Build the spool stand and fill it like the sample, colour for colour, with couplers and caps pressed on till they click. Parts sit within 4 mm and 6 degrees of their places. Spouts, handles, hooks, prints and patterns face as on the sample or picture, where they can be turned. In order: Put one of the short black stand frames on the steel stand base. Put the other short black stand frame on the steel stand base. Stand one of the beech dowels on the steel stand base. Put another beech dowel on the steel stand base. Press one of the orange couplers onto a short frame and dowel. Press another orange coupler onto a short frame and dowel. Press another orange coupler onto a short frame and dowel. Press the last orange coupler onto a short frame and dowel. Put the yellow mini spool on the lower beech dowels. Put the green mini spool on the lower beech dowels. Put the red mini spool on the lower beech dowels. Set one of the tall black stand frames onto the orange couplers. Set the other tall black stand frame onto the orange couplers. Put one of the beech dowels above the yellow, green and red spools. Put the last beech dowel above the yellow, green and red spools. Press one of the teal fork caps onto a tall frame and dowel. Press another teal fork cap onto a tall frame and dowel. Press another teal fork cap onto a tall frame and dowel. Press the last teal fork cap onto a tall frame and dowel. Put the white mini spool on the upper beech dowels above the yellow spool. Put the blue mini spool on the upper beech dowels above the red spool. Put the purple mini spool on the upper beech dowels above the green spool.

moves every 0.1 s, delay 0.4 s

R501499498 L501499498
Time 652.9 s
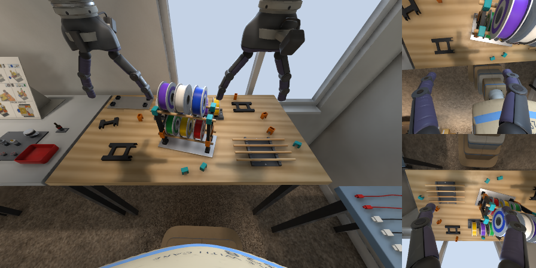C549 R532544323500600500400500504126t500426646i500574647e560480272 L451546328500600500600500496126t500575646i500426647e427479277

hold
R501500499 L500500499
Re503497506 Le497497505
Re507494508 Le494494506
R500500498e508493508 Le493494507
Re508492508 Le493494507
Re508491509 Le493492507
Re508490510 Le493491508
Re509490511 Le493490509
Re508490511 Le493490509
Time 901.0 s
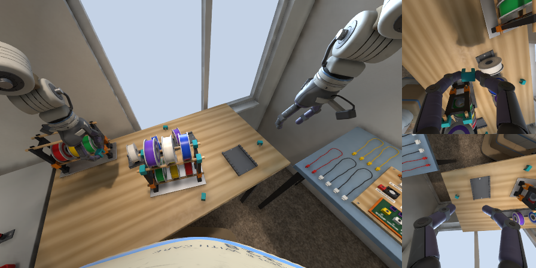C549 R573573330501599517403505475052t500466646i500534647e608495277 L409602323500600504492496600019t500517645i500481646e378517280

hold
hold
hold
hold
hold
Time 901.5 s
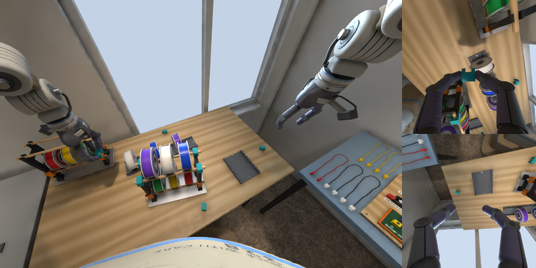C549 R573573329501599517403505475052t500466646i500534647e609495277 L409602323500600504492496600019t500517645i500481646e377517279

hold
hold
hold
L496496503500499500500
L489492507500498500500
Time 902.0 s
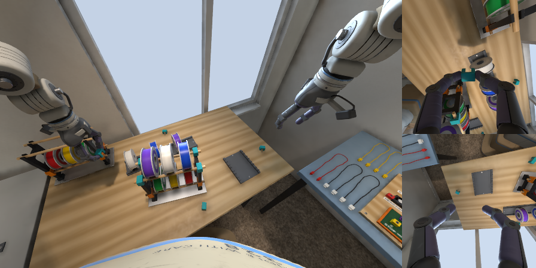C549 R573573330501599517403505475052t500466646i500534647e608495277 L409602323500600504492496600019t500517645i500481646e378517280

L480488513499494500500
L472484519499490500500e508490505
L463481526499487501500e515486510
L459482528499485501500e520490517
L464491525498485501500
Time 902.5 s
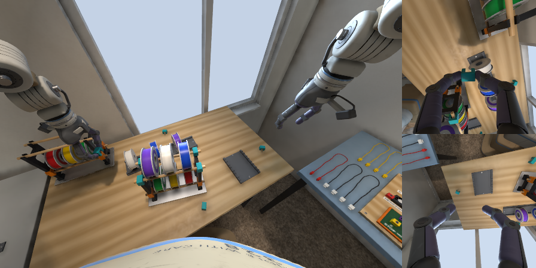C549 R573573330501599517403505475052t500466646i500534647e608495277 L407601325501600504490497599019t500517645i500481646e377517280

L474501518499487502500
L486509509500491502500
L496511502500496501500
L500507499
hold
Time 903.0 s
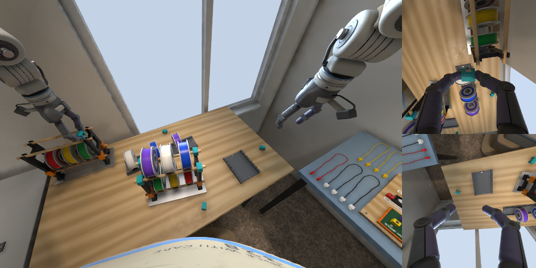C549 R573573330501599517403505475052t500466646i500534647e608495277 L388593339501600500467500594019t500517645i500481646e385512285

hold
hold
L500501499
L500504499500500499500t500468482i500548466
L500502499
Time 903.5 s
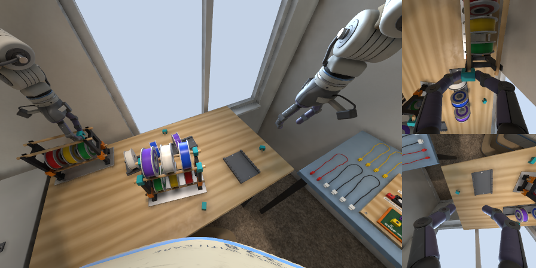C549 R573573330501599517403505475052t500466646i500534647e609495277 L384597341499600499459500591019t500517645i500481646e387515289

hold
hold
hold
hold
L501499498
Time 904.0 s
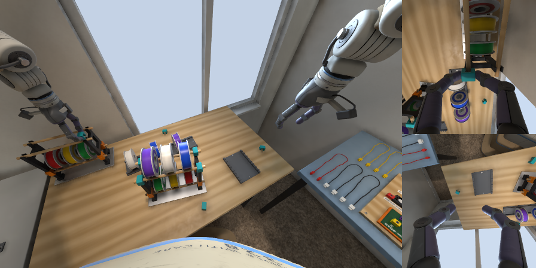C549 R573573330501599517403505475052t500466646i500534647e608495277 L384599342500600499459501591019t500517645i500481646e387516289

L501500498
L501501498
L501502499
L501503499
L501503498
L501503498
L501504498
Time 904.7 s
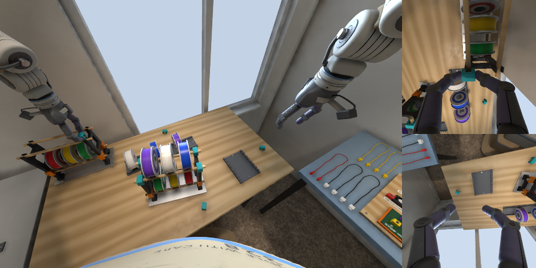C549 R573573330501599517403505475052t500466646i500534647e608495277 L384600342500600499459501591019t500517645i500481646e386517289

L501504498
L501503498
L501502499
L501501499
hold
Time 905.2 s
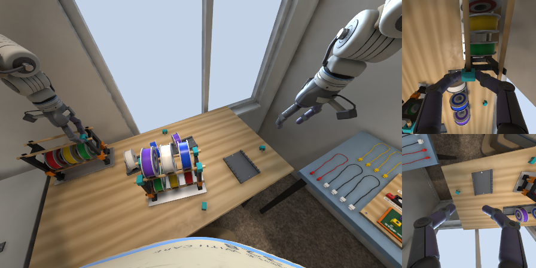C549 R573573330501599517403505475052t500466646i500534647e608495277 L384603342500600499459501591019t500517645i500481646e386518289

hold
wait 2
L501502498
L500506497
L500507497499500500500
L499508497
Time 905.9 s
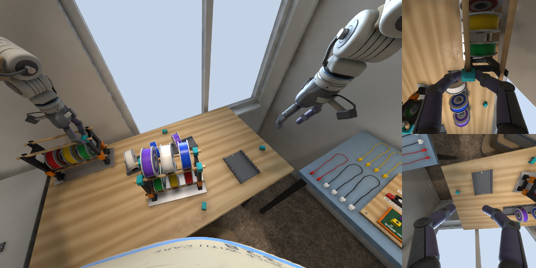C549 R573573330501599517403505475052t500466646i500534647e608495277 L384604342500600499459501591019t500517645i500481646e386519289

L499508497
Lt500467480i500547468
hold
hold
R500504502 L499502497t500482492i500527488
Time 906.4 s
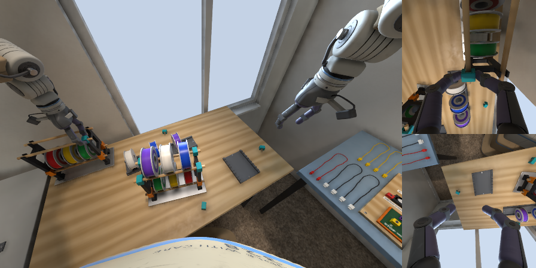C548 R573573330501599517403505475052t500466646i500534647e608495278 L383605342500600499459501591019t500517645i500481645e385520290

R502511506501501500500 L499497498t500500501i500501500
R505520511502504500500 L500497499t500502500i500498500
R508530515504506500500 Lt500504500i500497500
R511541521506508501500 Lt500511500i500491500
R513549525506509501500 L501497498t500524501i500476500
R514551527507510501500e499531519 L501492498t500532501i500468500
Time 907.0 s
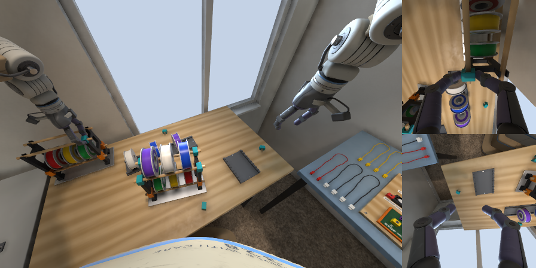C549 R574577332501598518403505477052t500466646i500534647e608496279 L383604342500600498459502591023t500519645i500479646e386520290

R513553528508510502500e500537518 L502486498t500533500i500465500
R513553527508510502500e501545517 L505478498501501500500t500521500
R514554526507510502500e500551515 L511470497502503500500t500513500
R512553525508509502500e497549512 L525468495503506500500t500506500
R511552522508509502500 L539469494504509500500t500502500
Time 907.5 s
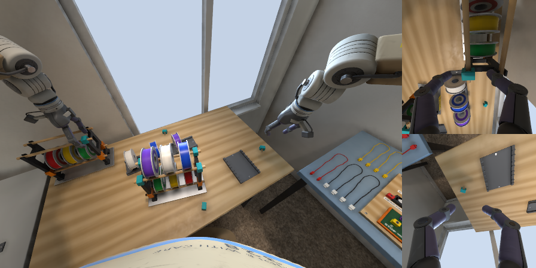C549 R581605347503596528400505495052t500466646i500534647e610515289 L384602341500600499459501591090t500554647i500447647e386518289

R509545515507508502500 L547473494505510500500e506480494
R506537509505506501500 L553477493505509500500e511480497
R503526505504503501500 L556479492504509500500e514483501
R501516502 L555480493504509500500e517485505
R500507499 L554481493504509500500e522481505
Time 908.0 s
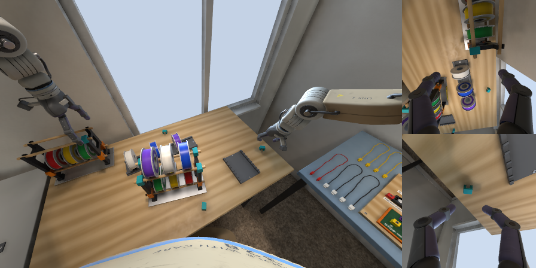C549 R587632360506593537401502512052t500466646i500534647e609535294 L396588340500600505469495595115t500566646i500435646e385511285

L551483493504509500500e524482505
L543486494503507500500e522487506
L532490495502505500500
L522492497
L514495498501501499500
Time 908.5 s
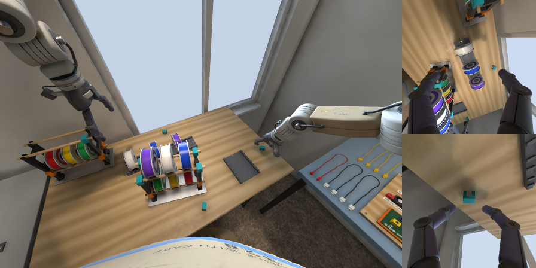C549 R588643362506591540401500515052t500466646i500534647e606545296 L428576337500599515487485598115t500566646i500435646e395498284

L507497498
hold
hold
hold
hold
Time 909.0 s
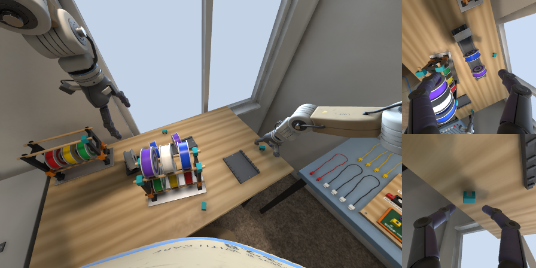C549 R587643362506591540401500515052t500466646i500534647e606545295 L439573336501599517492483598115t500566646i500435646e400495286

hold
R500499499 L499499499
R500499500
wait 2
R500499498500501500500
hold
R500500499t500505500i500495500
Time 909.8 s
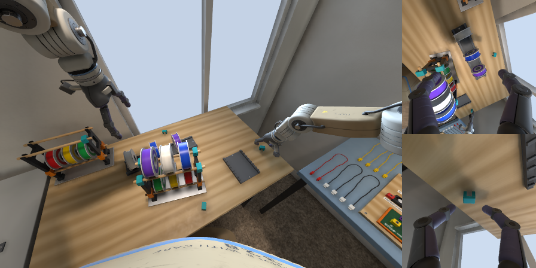C549 R588643362506591540401500515052t500466646i500534647e606545296 L439573336501599517492483598115t500566646i500435646e400495286

R500503499500499500500
R500507498t500505500i500495500
R500510498t500505500i500495500
R500510498t500505500i500495500
R500509498t500505500i500495500e497514500
